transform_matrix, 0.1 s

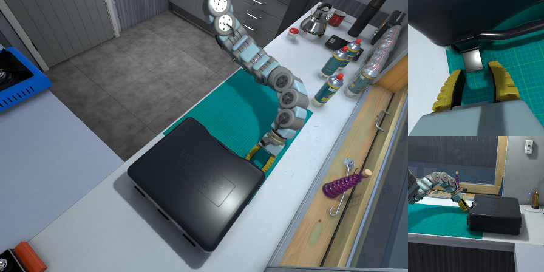R 434 542 20, 58 0 -82, 0 -100 0, 51. Camera 870 543 757, -46 -27 -85, -64 76 10
matrix: 0.818 0.001 0.576 0.434 0.002 -1.000 -0.001 0.542 0.576 0.002 -0.818 0.020; gripper: 0.051

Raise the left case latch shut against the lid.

gripper: 0.028
